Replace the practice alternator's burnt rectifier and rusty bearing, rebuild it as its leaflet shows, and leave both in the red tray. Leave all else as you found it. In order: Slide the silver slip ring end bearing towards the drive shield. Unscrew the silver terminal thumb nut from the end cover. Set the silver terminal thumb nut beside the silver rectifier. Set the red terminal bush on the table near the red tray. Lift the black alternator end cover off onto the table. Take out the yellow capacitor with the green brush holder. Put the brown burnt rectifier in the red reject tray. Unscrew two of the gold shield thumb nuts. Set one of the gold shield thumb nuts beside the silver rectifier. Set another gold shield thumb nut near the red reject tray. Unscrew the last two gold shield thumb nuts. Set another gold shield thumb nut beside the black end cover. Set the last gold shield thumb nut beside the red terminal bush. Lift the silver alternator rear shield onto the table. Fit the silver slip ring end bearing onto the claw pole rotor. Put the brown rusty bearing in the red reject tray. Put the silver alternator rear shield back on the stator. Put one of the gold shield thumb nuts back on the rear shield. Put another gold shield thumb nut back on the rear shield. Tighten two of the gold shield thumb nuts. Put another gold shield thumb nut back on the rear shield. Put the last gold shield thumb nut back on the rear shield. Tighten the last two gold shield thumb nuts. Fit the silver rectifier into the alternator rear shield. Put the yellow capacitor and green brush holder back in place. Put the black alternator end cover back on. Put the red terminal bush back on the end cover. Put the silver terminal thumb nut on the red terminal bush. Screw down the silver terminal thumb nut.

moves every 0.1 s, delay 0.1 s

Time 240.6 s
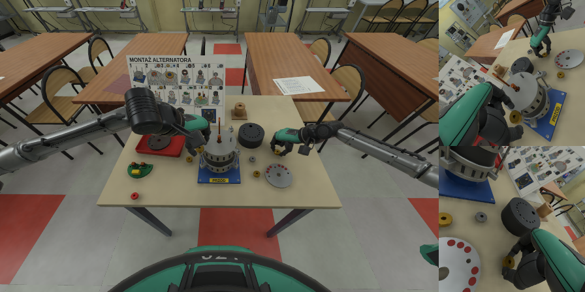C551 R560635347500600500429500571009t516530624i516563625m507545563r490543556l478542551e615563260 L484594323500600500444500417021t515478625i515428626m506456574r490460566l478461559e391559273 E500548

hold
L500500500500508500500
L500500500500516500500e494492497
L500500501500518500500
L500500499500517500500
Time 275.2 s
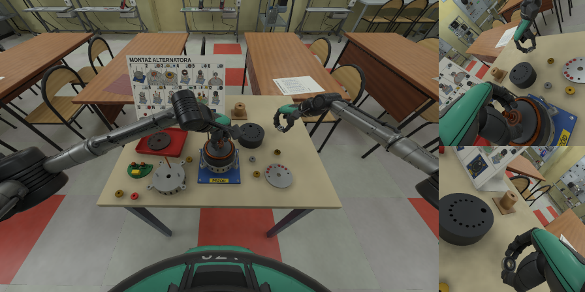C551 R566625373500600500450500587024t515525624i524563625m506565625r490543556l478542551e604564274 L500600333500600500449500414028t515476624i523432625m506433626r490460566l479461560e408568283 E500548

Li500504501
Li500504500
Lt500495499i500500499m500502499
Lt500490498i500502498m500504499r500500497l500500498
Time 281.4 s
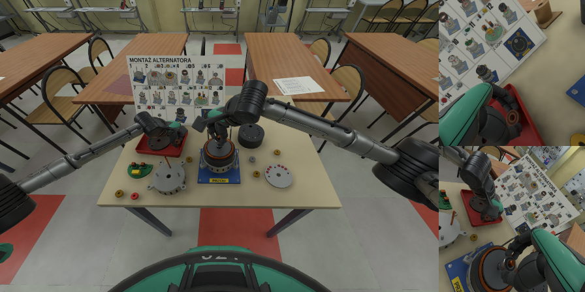C551 R498597332500600500451500587024t514525624i524562625m506565625r490543556l478542551e590565286 L453633362500600500482500402025t514474624i524436625m506431625r490457556l478458551e397572271 E500548

R500509500 Lt500510500i500487500m500490500r500501504l501502502
R500507500 Lt501513500i500484500m500488500l500501503
R500506500 L499495499t501514501i500484501m501488501r500502507l501502506
R500505500 L499481499t501510501i500489501m501492501l500501504e493490501
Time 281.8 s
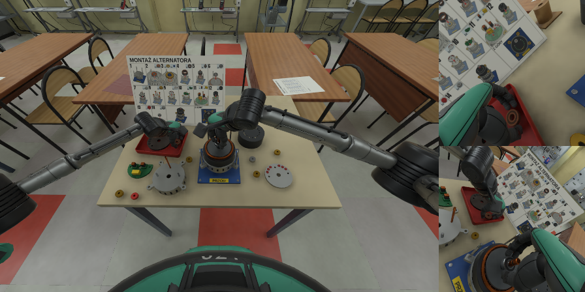C551 R498601332500600500451500587024t514525624i524562625m506565625r490543556l478542551e590567285 L453633362500600500482500402040t515480624i524426625m506424624r490458559l478459553e397572271 E500548

R500503500 L500463501t500501500i500498500m501499500r500500503
R501502500t500512497m501493498 L500452500t500497500i500504500m500504500r500500502l500500502
Rt501514497i499495499 L500451500t500495500i500506500m500505500r500500502
Rt501515496i499494498m500492497 L500457500m500504500
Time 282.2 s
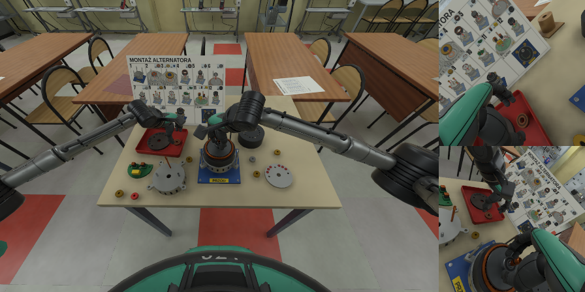C551 R498602332500600500451500587024t514524624i524562625m506565625r490543556l478542551e591567284 L453619361500600500482500402054t515487624i524418625m507418625r490459564l478460557e394567272 E500548

Rt501516496 L500471501l500500501
L500487501r500501501
Rm500491497
hold
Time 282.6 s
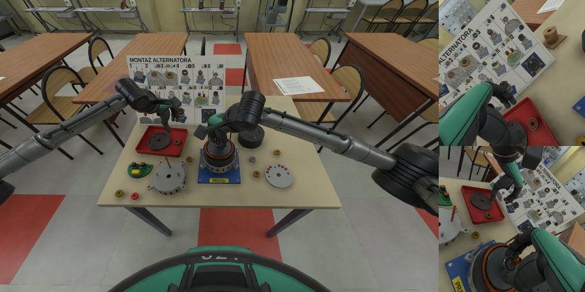C551 R498602332500600500451500587023t515525624i524562624m506565625r490543556l478542551e591567284 L453606362500600500482500402047t515484624i524422625m507422625r490459565l478460559e393563273 E500548

Ll501501501
Lt500502500i500497500
Lt499514501i500483498m500491500r500500504l501501502
Lt498532496i499465492m499473496r498490529l501502513
Lt499543487i498456484m498462491r496456548l497480540
Lt499538482i498465484m498459484r494417535l492438539
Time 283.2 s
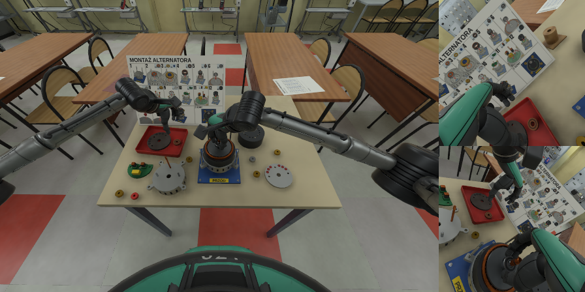C551 R498602332500600500451500587023t515525624i524562624m506565625r490543556l478542551e591567284 L453606362500600500482500402074t514498625i524406624m507412625r490460574l479462563e393563273 E500548

Lm498473487r497424512l488416511
Lt501510491i499493495m499485491r502454493l493436488
Lr503481491l498469480
Lr502491495l501490489
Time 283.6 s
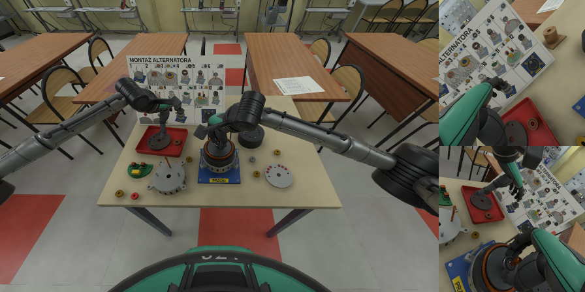C551 R498602332500600500451500587023t515525624i524562624m506565625r490543556l478542551e591567284 L453606362500600500482500402096t514535608i521371608m504372610r486378610l469385594e393563273 E500548

Rt500508498i499497499m500496498 L500500496501503500500t501496504i500505504m500505504r500502503l502501501
Rt500499500i500499500m500499500 L500500490502507501500r500505504
Ri500501500m500501500 L500499485502511502500t500496504i500505504m500505504r500506505
Rt500499500i500502500m500502500 L501499481503515503500t500496503i500504503m500504503
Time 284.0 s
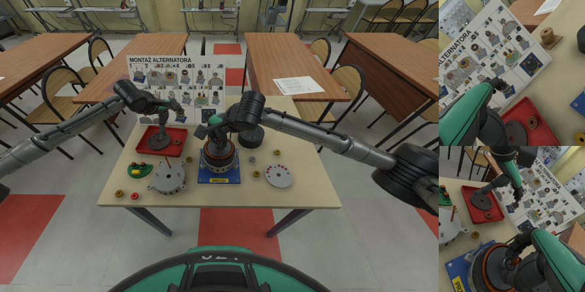C551 R498602332500600500451500587025t515524624i524562625m506565625r490543556l478542551e591567284 L453606359499600501477501403096t515534609i521374610m504374611r487374609l471381590e391563271 E500548

Rt500499500i500503500m500503500 L501499478503517503500t500498501i500499500m500499500
Rt500498500i500503500m500503500 L501500477503517503500t500495502i500502501m500501500
Rt500492500i500511500m500510500r500500503l500499503 L501499477503517503500t500499501i500499500m500499500
Ri500511501m500510500r500499504 L501500477503517503500t500497502i500502501m500502501
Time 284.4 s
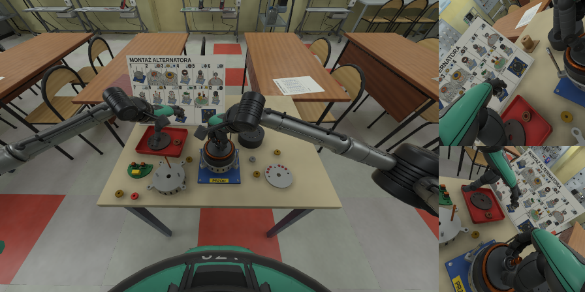C551 R498602332500600500451500587030t515522624i524565625m506568625r490543556l478542551e591567284 L453606351495600507455504411096t515530612i521376612m504375613r488377611l472382592e385560265 E500548

R500493500t500495500i500509501r500498507l501498506 L500500477503517503500t500494504i500504503m500503502
R500480500t500499500i500504500l500499503 L500499477503516503500t500501499i500501501m500501501
R502469499500499500500i500502500r500500504l500500503e502486507 L500499477503516503500t500501499i500501500
R508464499500498500500r500500502l500500502e507482505 L501500477502517503500t500503498i500498499
